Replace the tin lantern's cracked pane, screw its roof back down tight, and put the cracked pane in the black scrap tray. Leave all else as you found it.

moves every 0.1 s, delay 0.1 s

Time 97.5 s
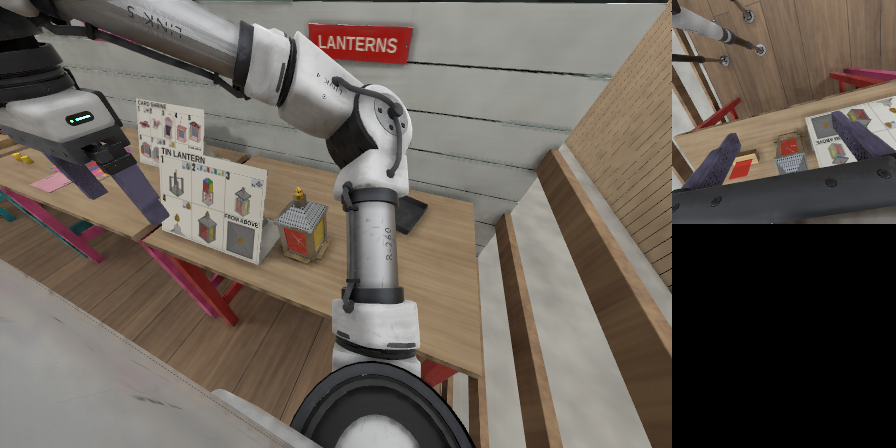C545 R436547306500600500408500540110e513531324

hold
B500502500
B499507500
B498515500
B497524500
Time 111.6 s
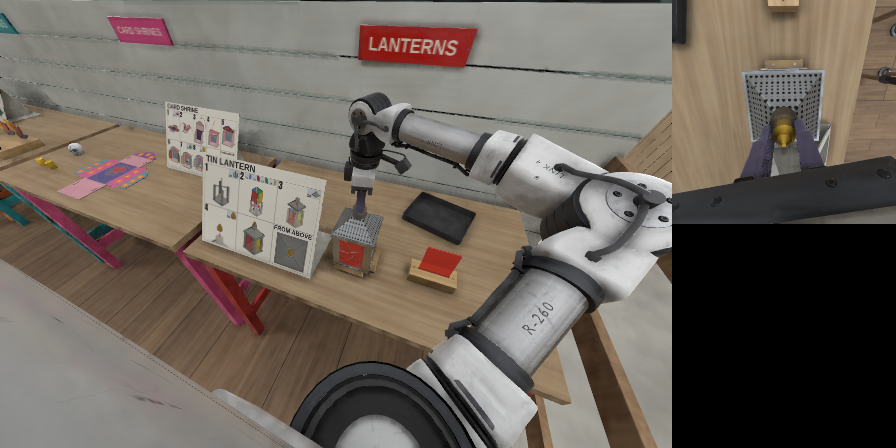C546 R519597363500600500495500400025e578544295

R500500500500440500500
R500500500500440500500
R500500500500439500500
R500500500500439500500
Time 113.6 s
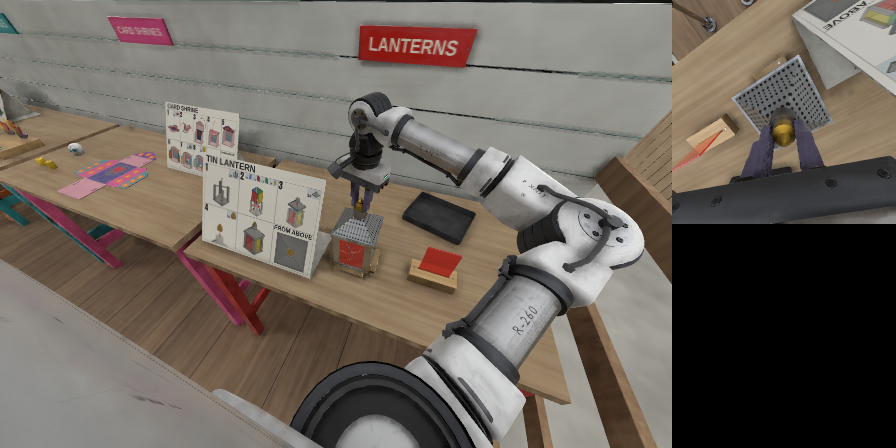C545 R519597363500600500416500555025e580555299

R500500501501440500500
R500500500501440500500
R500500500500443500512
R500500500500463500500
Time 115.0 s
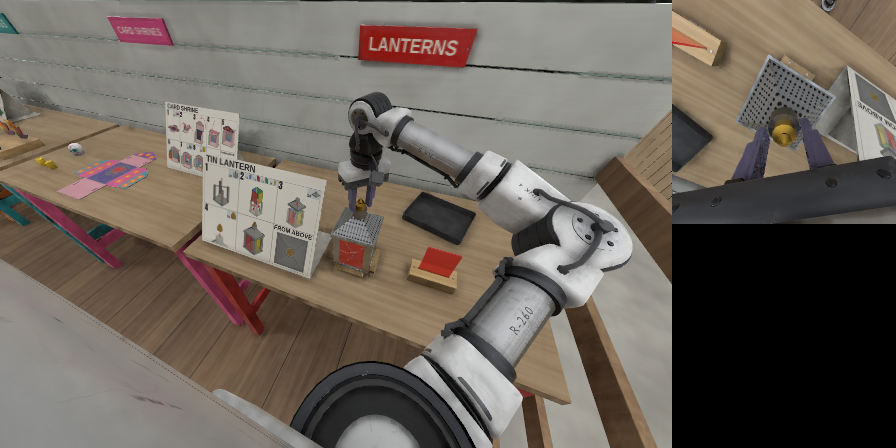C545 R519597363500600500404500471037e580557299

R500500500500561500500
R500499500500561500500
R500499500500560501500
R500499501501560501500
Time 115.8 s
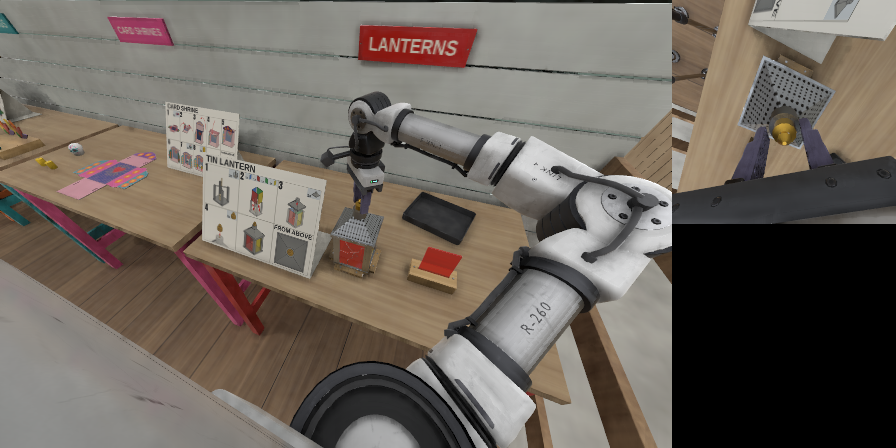C545 R519597363500600500481500598037e578545295

R500500500500561501500e501500499
R500500500500561501500e501504501
R500501500500560500500e500500500
R500500500500560500500e499498500
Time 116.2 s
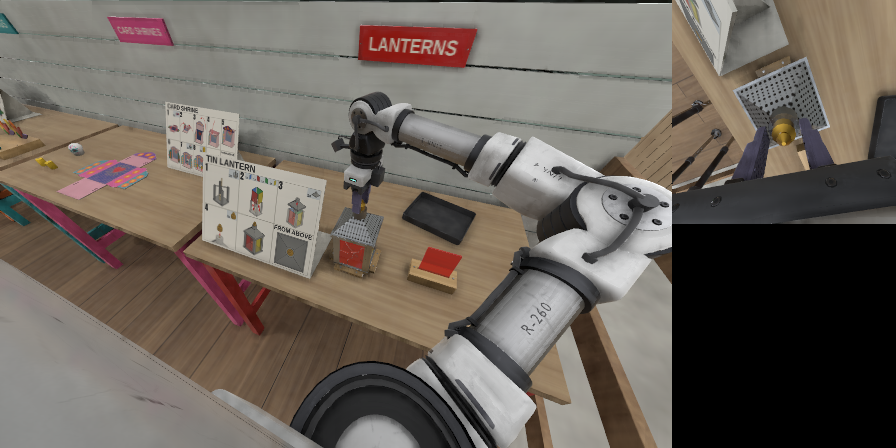C545 R519597363500600500560500580037e578545295

R500500500500560500500e500501501
R500500500500561500500
R500500500500560501500e500502501
R500500500500560500500e500501500
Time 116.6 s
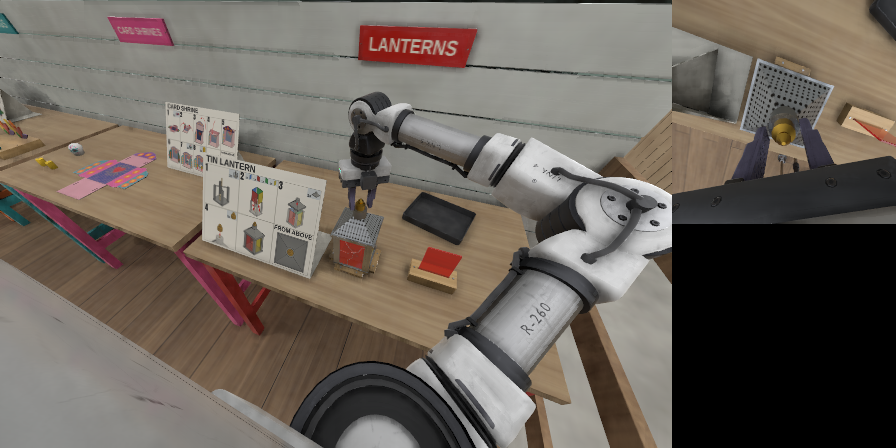C545 R519597363500600500600500509037e578545295

R500500500500560501500e502508502
R500500500499561500500e500500501
R500500500499561501500e499496499
R500500500500560500500e499498500
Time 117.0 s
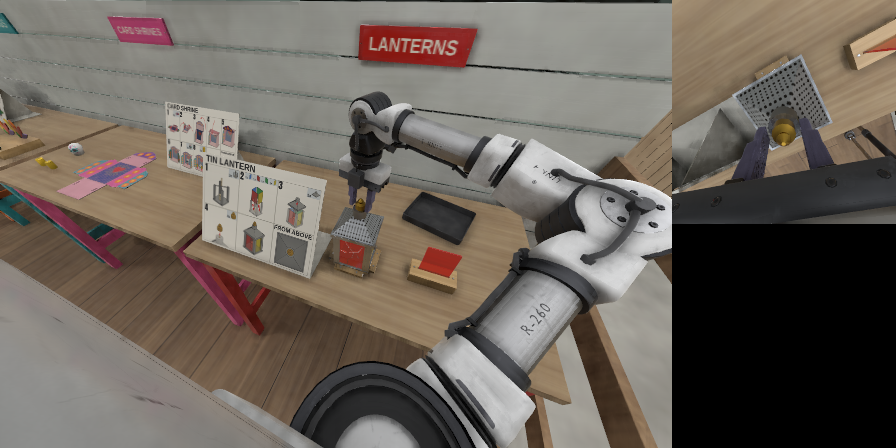C545 R519597363500600500573500432037e578546296

R500500500500560500500
R500500500500560500500e501503501
R500500500500561500500e500500500
R500500500500557501500
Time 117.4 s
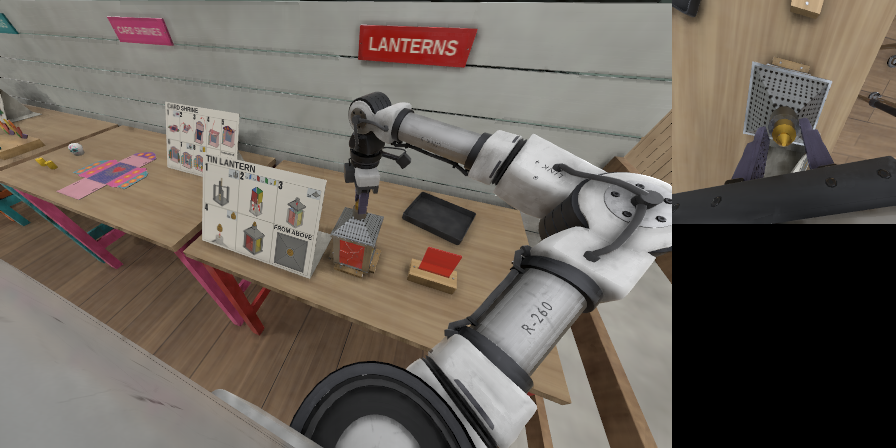C545 R519597363500600500499500400037e578544295

R500500500500537500500
R500499500500515500500
hold
R501500500500500500463
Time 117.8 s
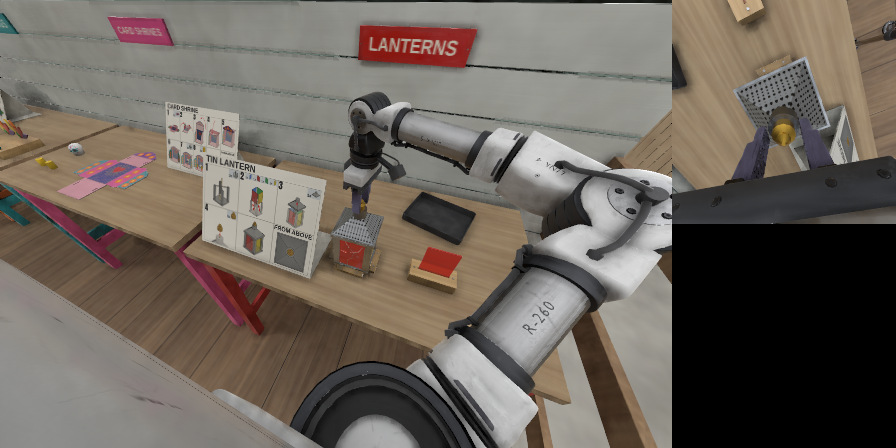C545 R519597363500600500448500415037e577542295

R500500500
hold
hold
hold
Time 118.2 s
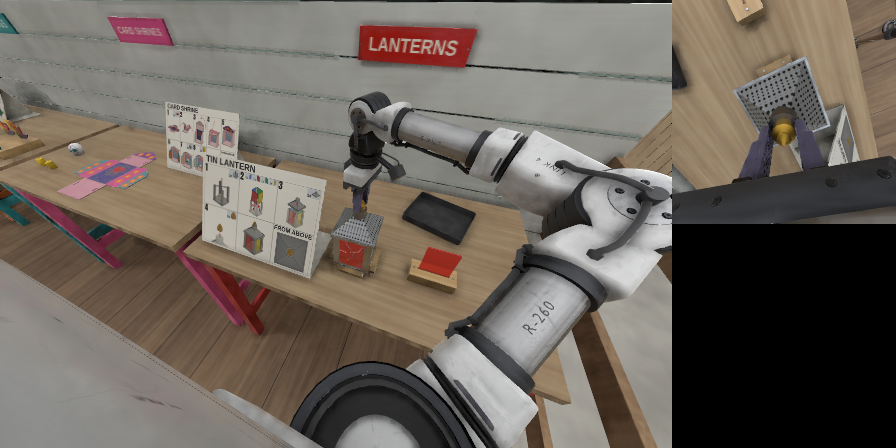C545 R519597363500600500447500415026e577542295

hold
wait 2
R500500500500477500500
R500500500500454500500
R500500500500441500500e505522507
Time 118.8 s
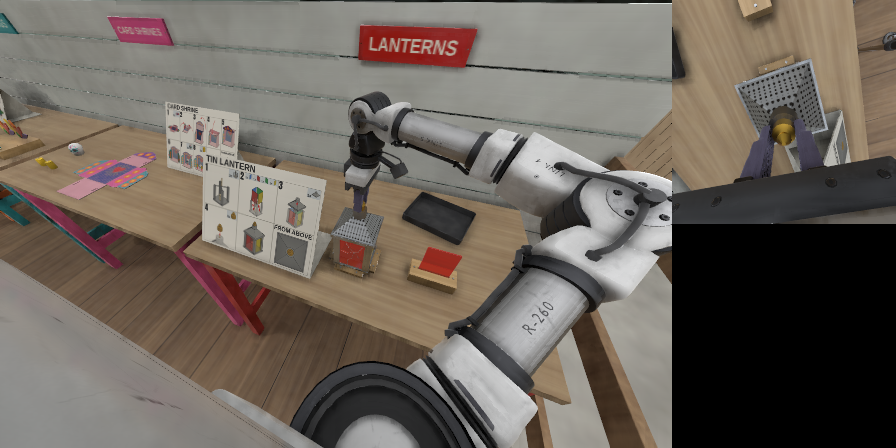C545 R519597363500600500465500406026e578543295

R500500500500440500500
R500500500500439500500
R500500500500439500500
R500500500500440499500
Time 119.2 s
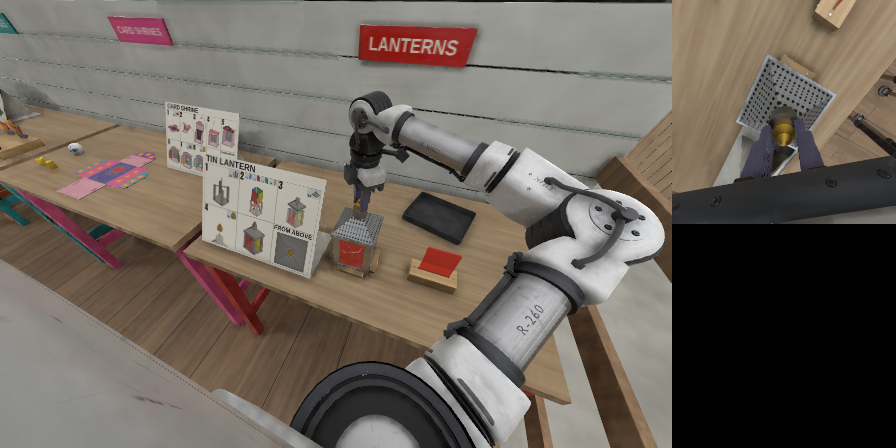C545 R519597363500600500546500411026e579551297

R500500500500440499500
R500500500500440500500e500502501
R500500500500439500500
R500500500500439500500e500497499
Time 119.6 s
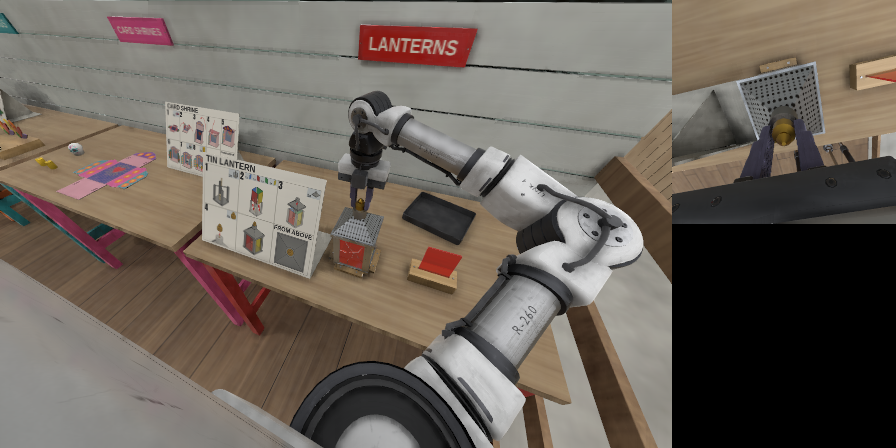C545 R519597363500600500597500474026e580555299

R500500500500439500500e500498499
R500500500501440500500
R500500500501440500500e501501499
R500500500500440500500e500498499
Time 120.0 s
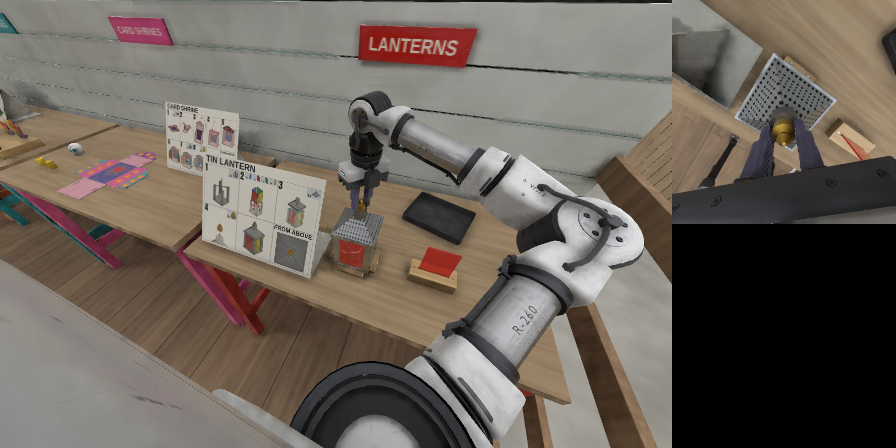C545 R519597363500600500584500555026e580555299

R500500500500440499500
R500500500500439499500e500502501
R500500500500439500500e500499500
R500500500501440500500
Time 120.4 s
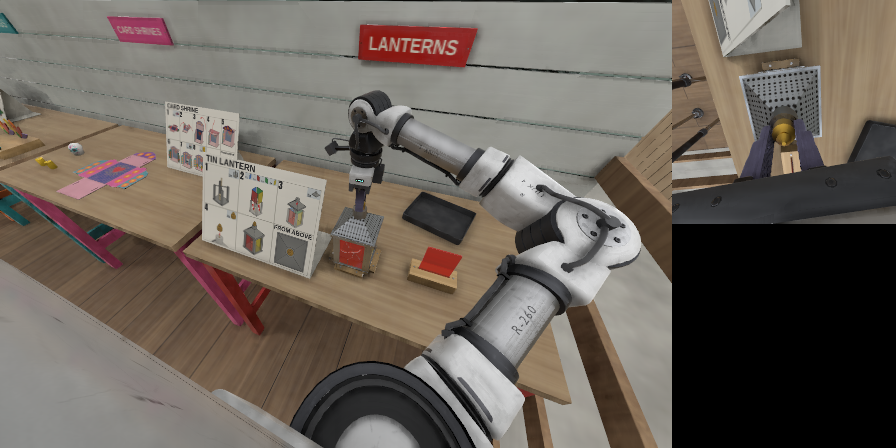C546 R519597363500600500515500599026e580555299

R500500500501440500500e500496498
R500500500501439500500e500498499
R500500500501439500500
R500500500501440500500e500498499
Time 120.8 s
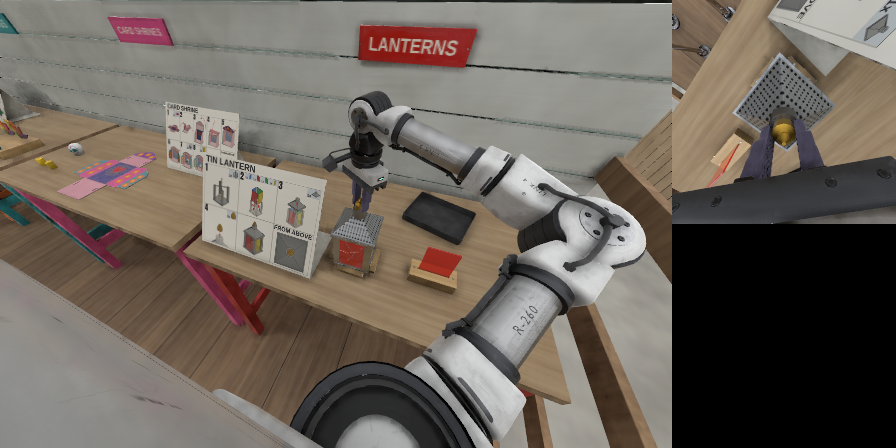C545 R519597363500600500437500577026e580554299

R500500500500440500500
R500500500500440500500e501503500
R500500500500439500500e500500500
R500500500501439500500e501498498
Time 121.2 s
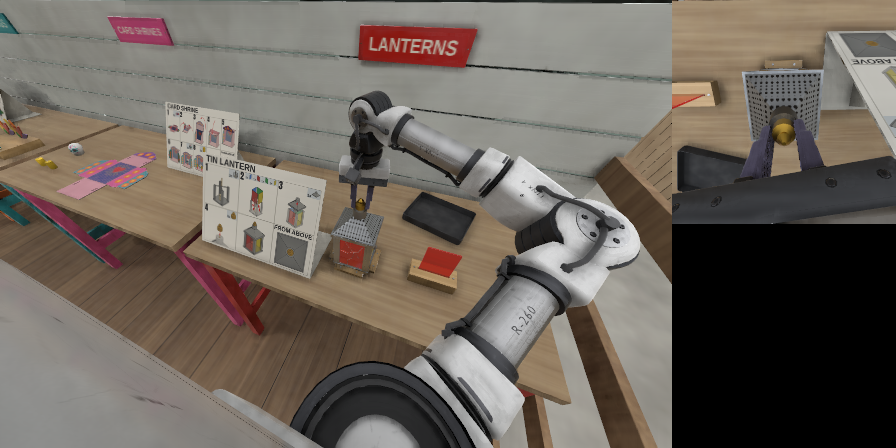C545 R519597363500600500400500505026e580556299

R500500500501443500512
R500500500500463500500
R500500500500485500500
hold
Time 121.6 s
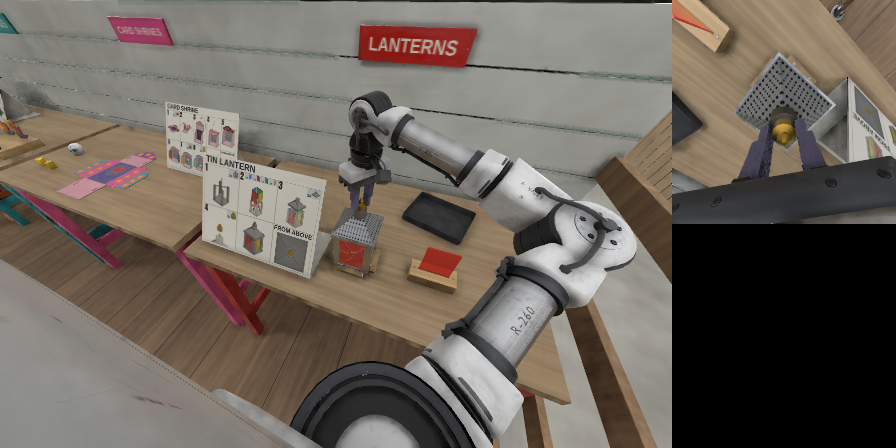C545 R519597363500600500417500444035e580557299

hold
R500500500500500500500
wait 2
R500500500500523500500
R500500500500547500500
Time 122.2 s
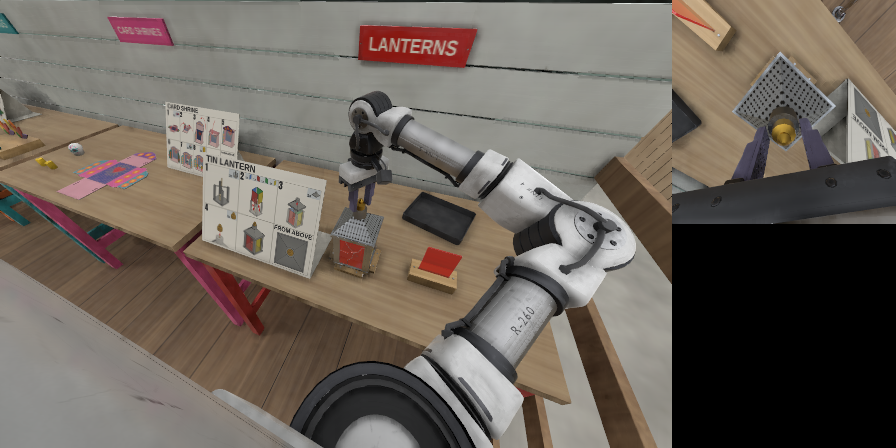C545 R519597363500600500416500445038e580557299

R500500500500560500500
R500500500500560500500
R500500500500560501500e497481494
R501500500500560501500
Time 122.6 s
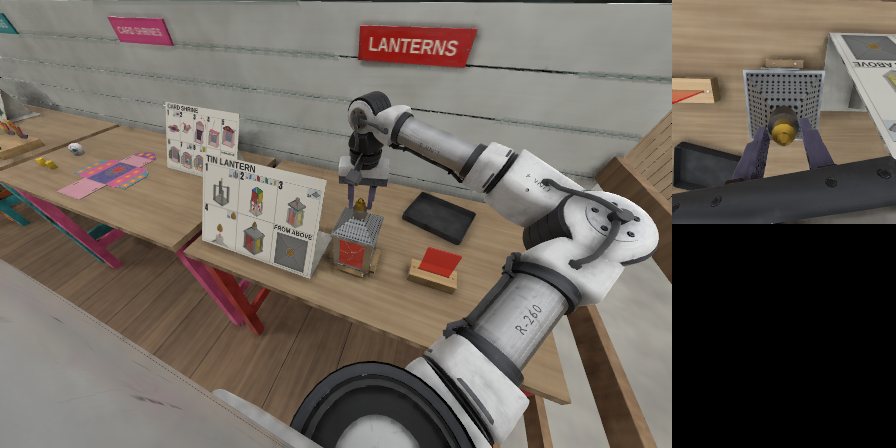C545 R519597363501600500402500522038e579552298

R500500500500561501500
R500500500500560501500e499494498
R500500500500560500500e499497499
R500500500500560500500e500502501
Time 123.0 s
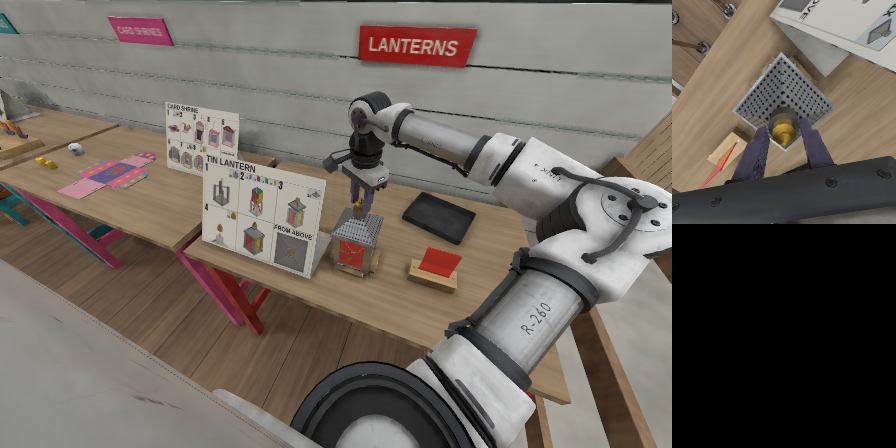C545 R519597363500600500451500587038e578545295

R500500500500561500500e500500500
R500500500500561501500e500499500
R500500500500560501500e501501500
R500500500500560501500
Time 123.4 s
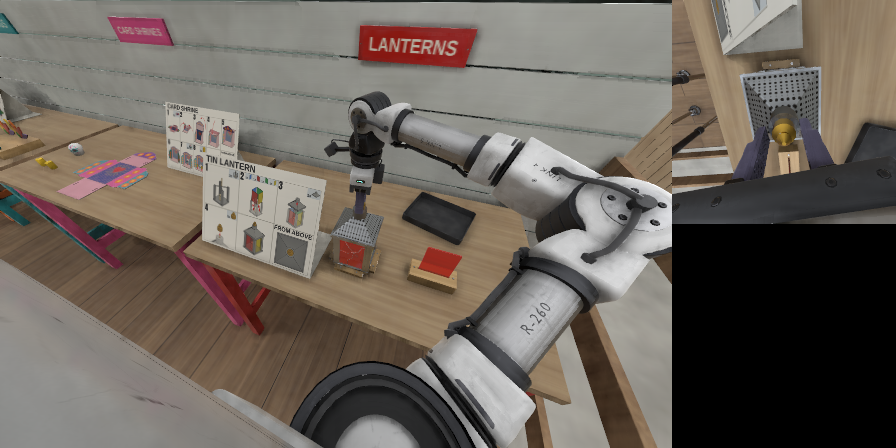C545 R519597363500600500522500597038e578545295

R500500500500560500500e500503501
R500500500500561500500
R500500500500560501500e500503501
R500500500500560500500e500501501
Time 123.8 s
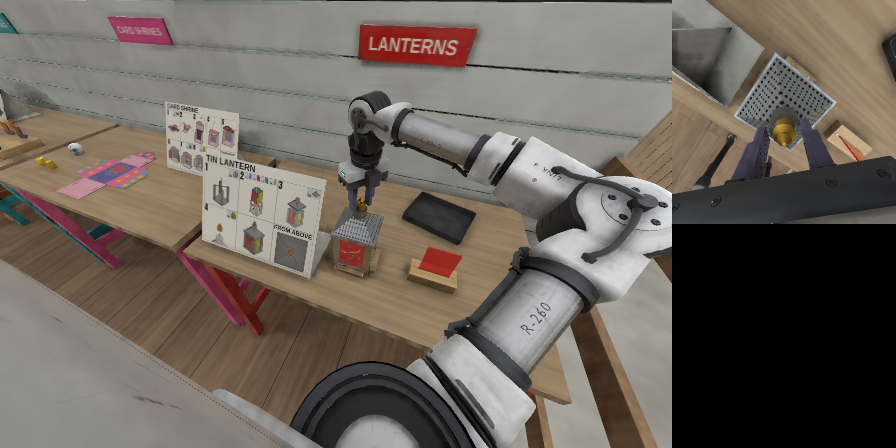C546 R519597363500600500592500539038e578545295

R500500500499560500500e500501501
R500500500500561500500e500501501
R500500500500561501500
R500500500500560501500e501502500
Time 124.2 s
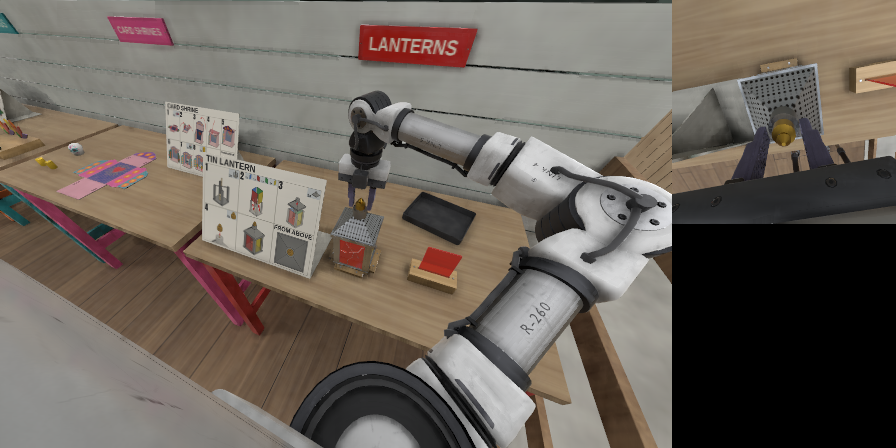C545 R519597363500600500591500458038e578545296

R500500500500560500500e500499500
R500500500500560500500e500503502
R500500500500561500500e500500500
R500500500499561501500
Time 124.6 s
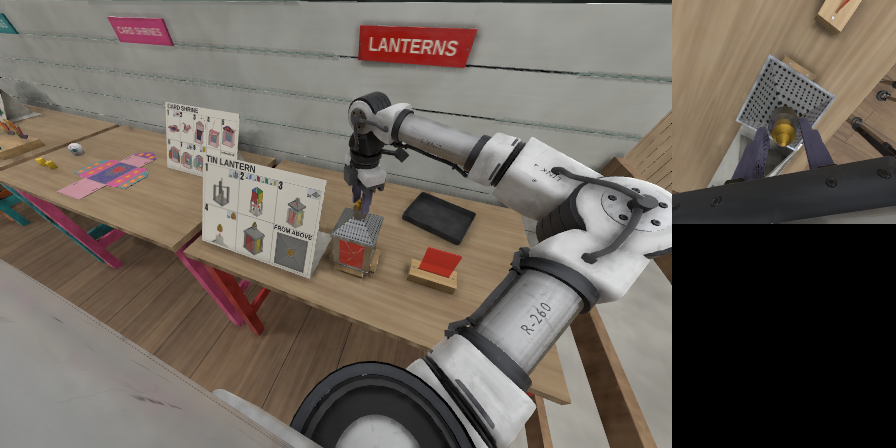C545 R519597363500600500530500405038e578545295

R500500500499560501500
R500500500500556500500
R500499500500537500500
R500500500500516500500
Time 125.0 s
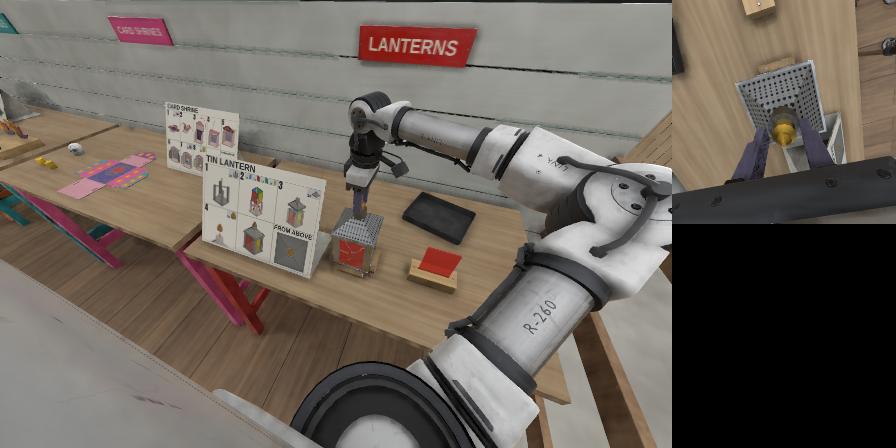C545 R519597363500600500453500412038e577540294

hold
R500500500500500500463
hold
hold
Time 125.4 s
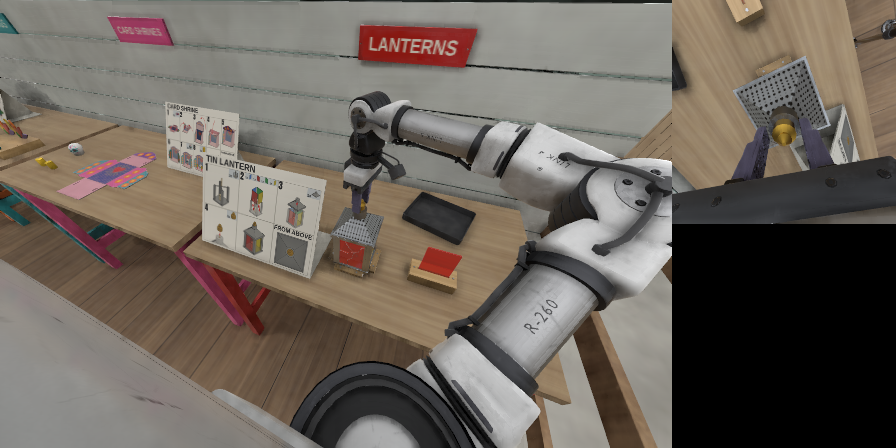C545 R519597363500600500447500415038e576539293

hold
hold
hold
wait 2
R500501500500476500500e504512504
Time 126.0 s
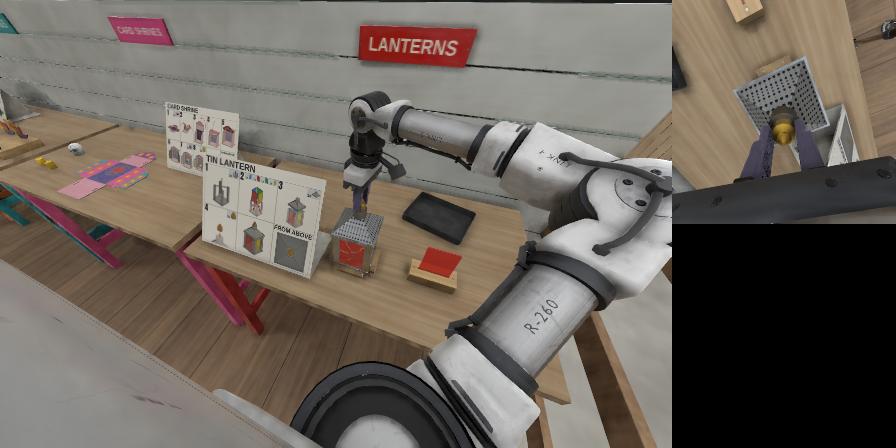C545 R519597363500600500447500415026e576539293

R500501500500453500500
R500501500500440500500
R500501500500440500500
R500501500500439499500
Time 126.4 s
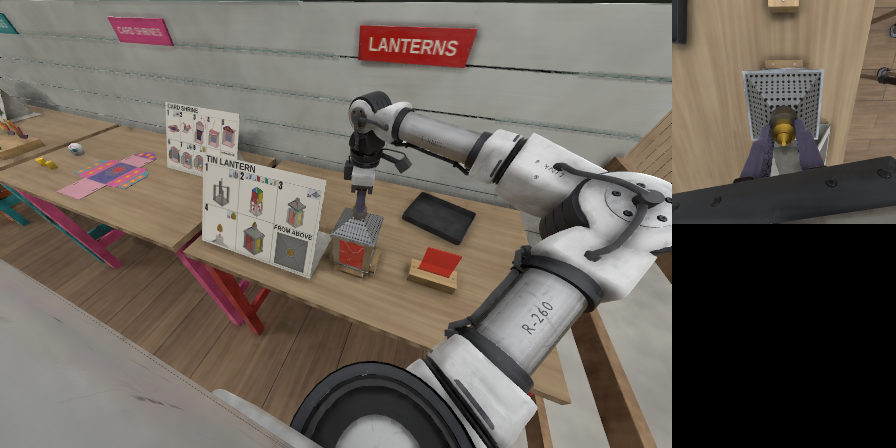C545 R519597363500600500495500400026e578544295

R500501500500439500500e503520507
R500501500500439500500
R500501500501440500500
R500501500501439500500
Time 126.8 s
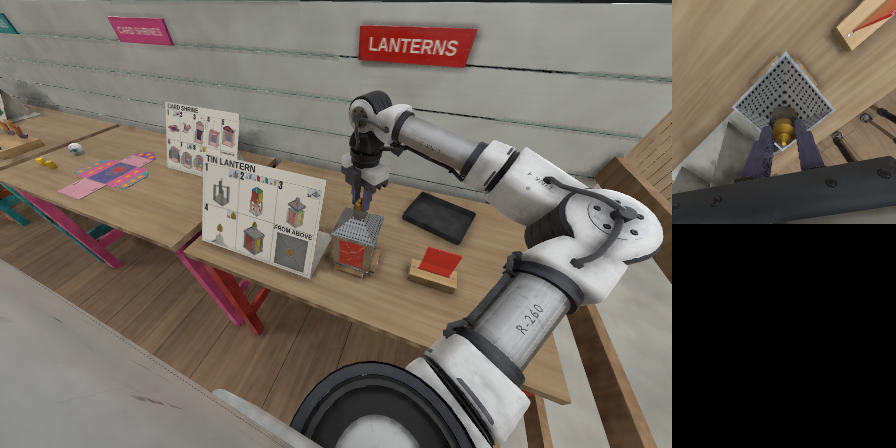C545 R519596363500600499571500429026e579551298

R500501500500439500500e501504501
R500501500500439500500
R500501500501440500500
R500501500501440500500e500499499
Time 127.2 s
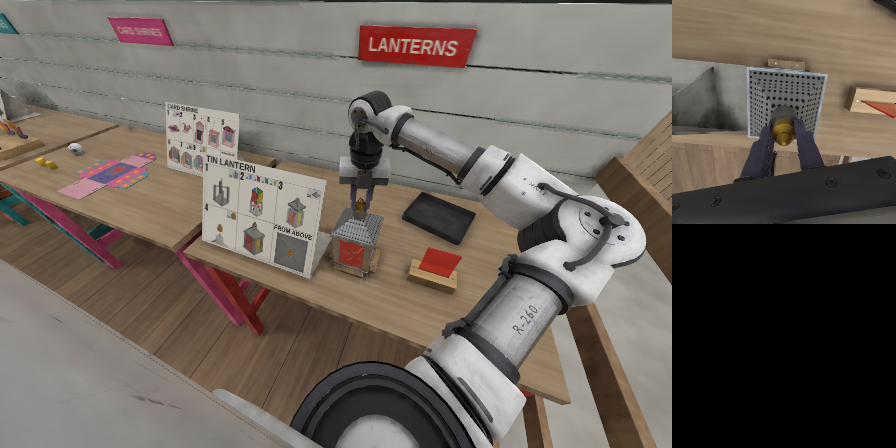C545 R519597363500600500600500506026e580555299

R500501500500439500500
R500501500500439500500e500499499
R500501500500439500500e501498498
R500501500501440500500
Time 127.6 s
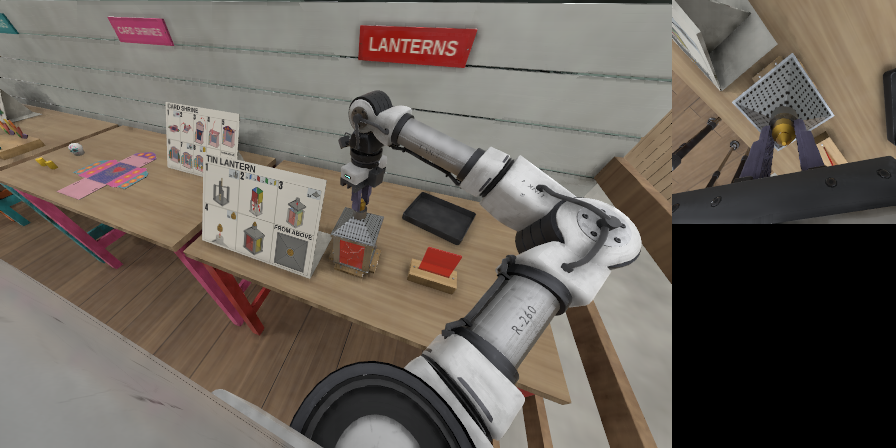C545 R519596363500600500563500578026e580555299

R500501500501440499500e500502501
R500501500500440499500e500498499
R500501500500439500500
R500501500500439500500e501503500
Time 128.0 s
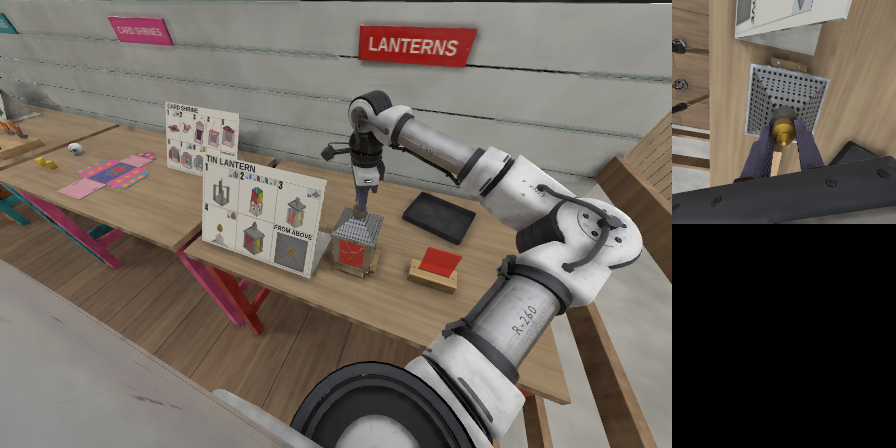C545 R519596363500600500484500599026e579555299

R500501500501439500500e501498498
R500501500501440500500
R500501500501440500500e500498499
R500501500500440500500e500497499
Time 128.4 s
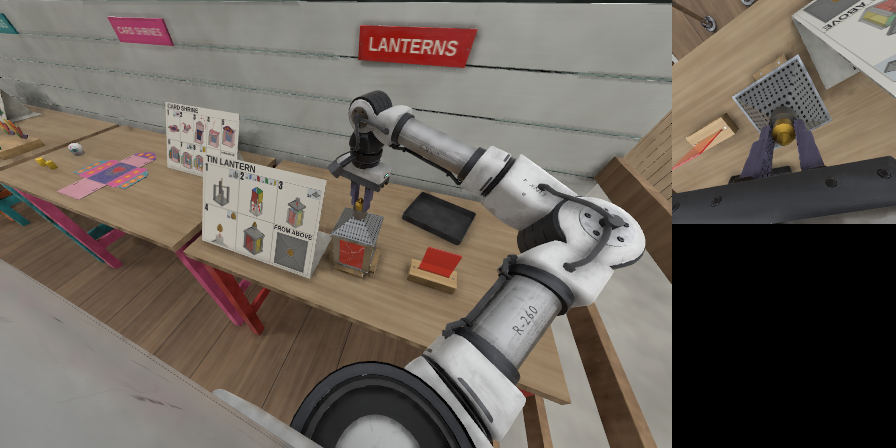C545 R519596363500600500416500554026e580555299

R500501500500439500500
R500501500501439500500
R500501500501443500511
R500501500500463500500
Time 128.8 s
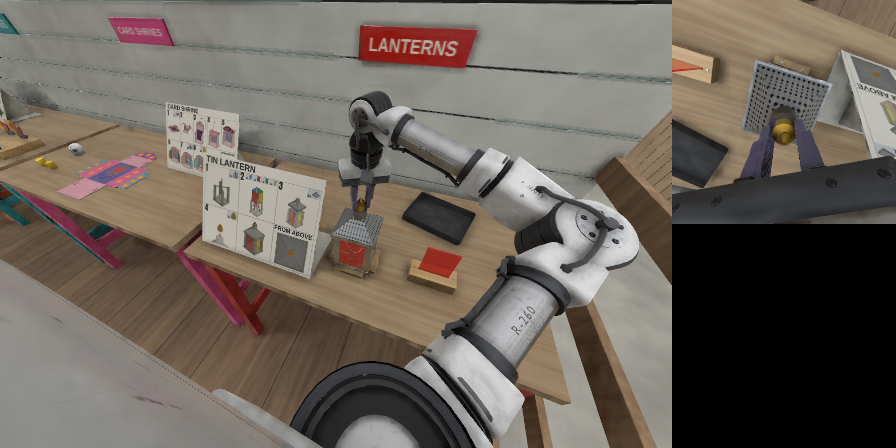C545 R519597363500600500404500474026e580557299

hold
R500501500500497500500
hold
hold
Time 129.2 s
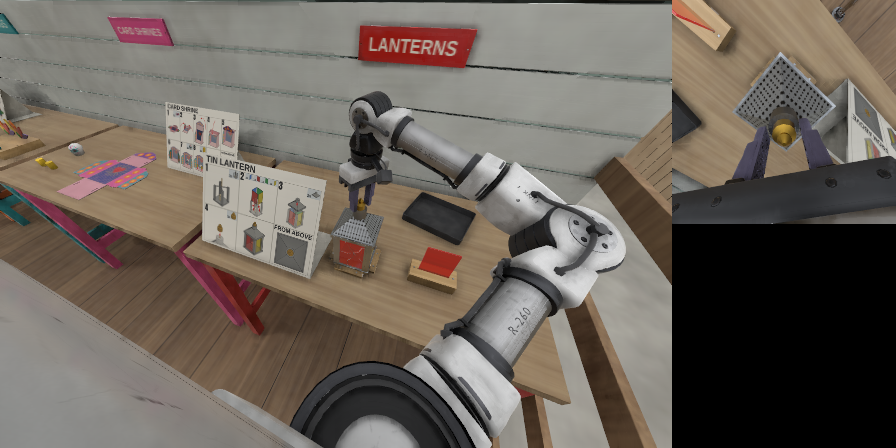C545 R519597363500600500417500444037e580559300

hold
hold
R500500500500524500500
R500500500500547500500
R500499500500560500500
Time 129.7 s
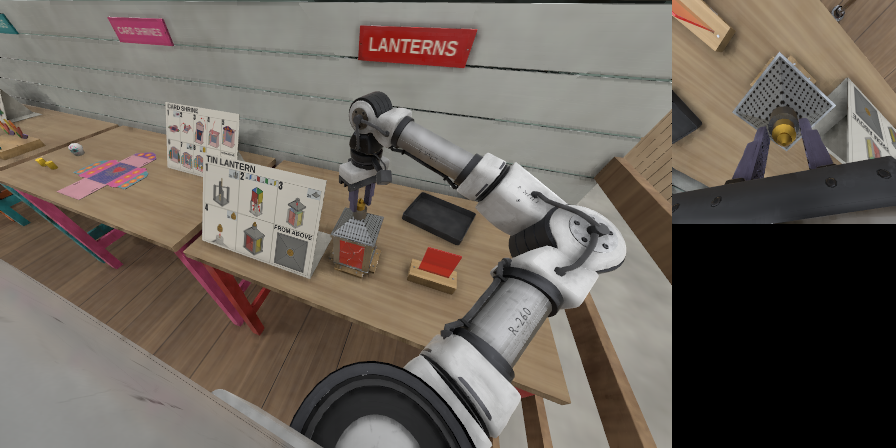C545 R519597363500600500412500452037e580559300

R500499500500560500500
R500500500500560500500
R500500500500560501500e498481493
R500500500500561501500
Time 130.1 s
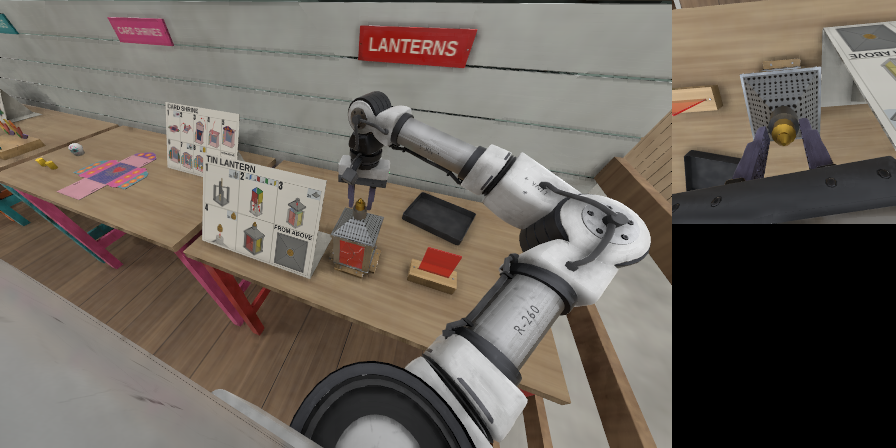C545 R519597363500600500405500532037e579552298

R500500500500561501500
R500500500500560500500e498491497
R500500500500560500500e499497499
R500500500500560501500
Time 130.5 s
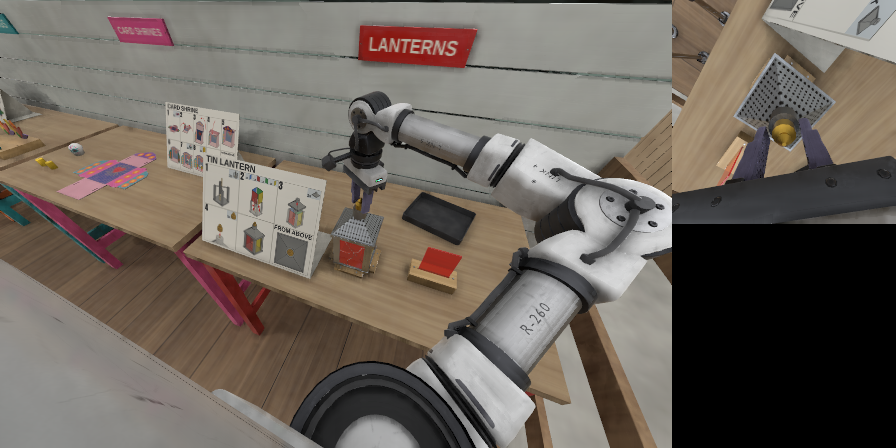C545 R519597363500600500461500592037e578546296

R500500500500560501500e500500500
R500499500500560500500e500500500
R500500500500560500500e501506502
R500500500500561500500e500500500
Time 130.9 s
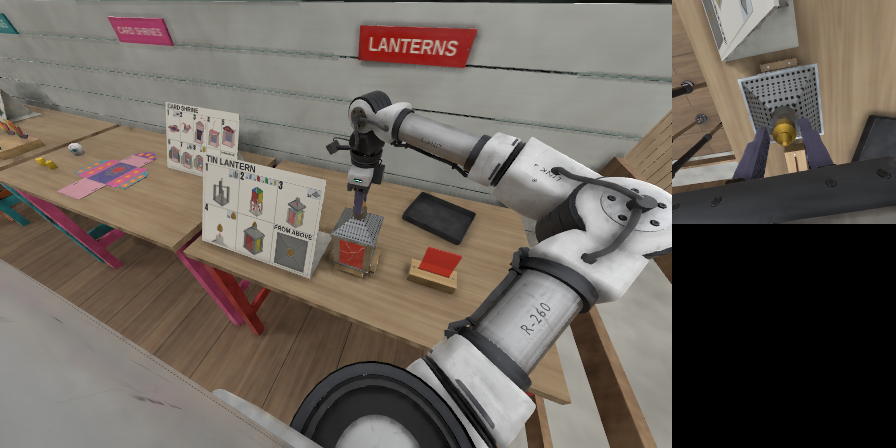C545 R519596363500600500542500591037e578545296

R500500500500561501500e501503501
R500500500500560501500e500500500
R500501500500560501500e500498499
R500500500500560500500e500500500
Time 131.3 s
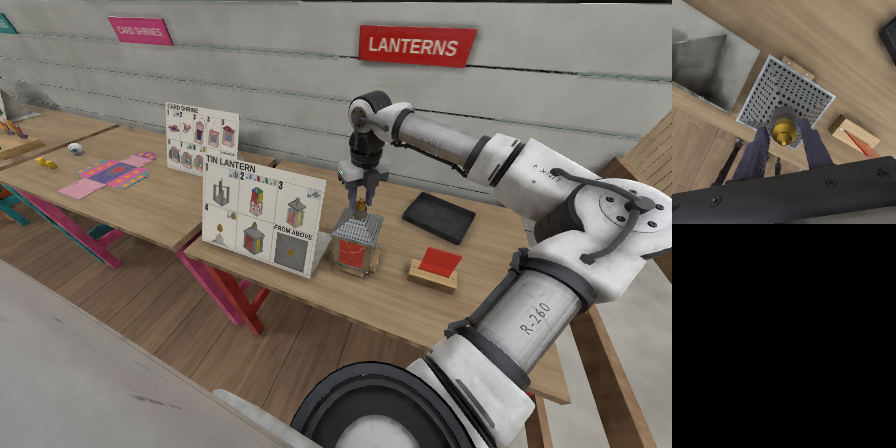C545 R519596363500600500596500530037e578546296

R500500500499561500500
R500500500499561500500e499499500
R500500500500560500500e500499500
R500500500500560500500e502505501
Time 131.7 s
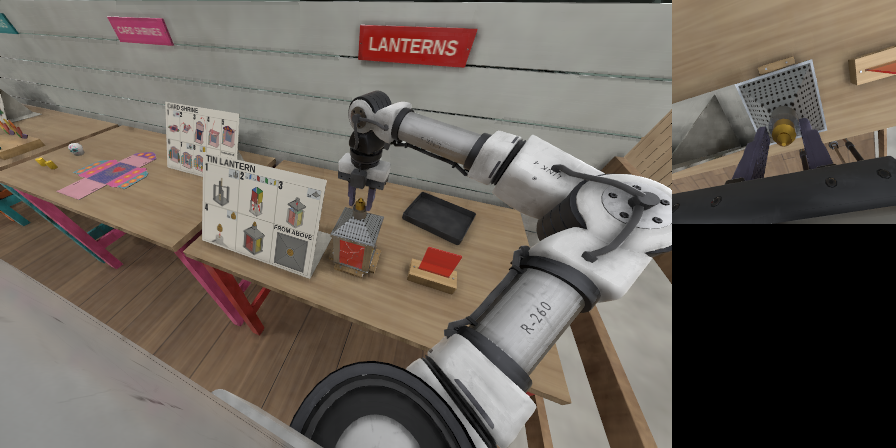C545 R519597363500600500591500458037e578544295

R500500500500560500500e501502500
R500500500500561501500
R500500500500560500500e500499499
R500500500500560500500e500499500
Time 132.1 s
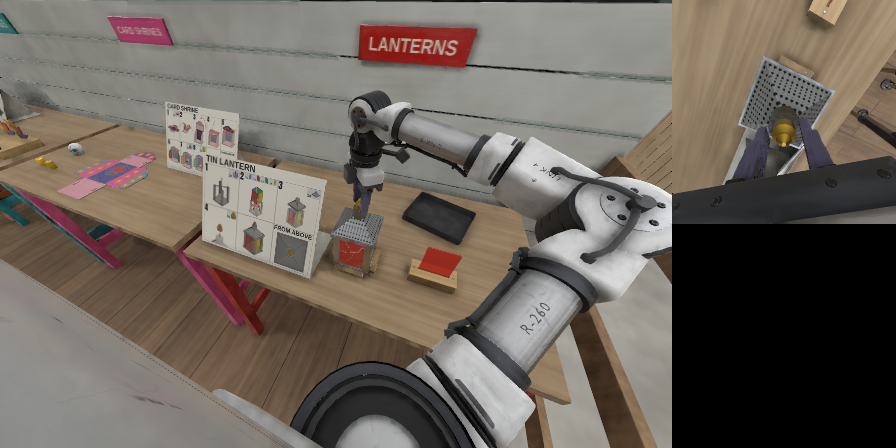C546 R519596363500600500520500402037e578544295

R500500500500556500500
R500500500500538500500
hold
hold
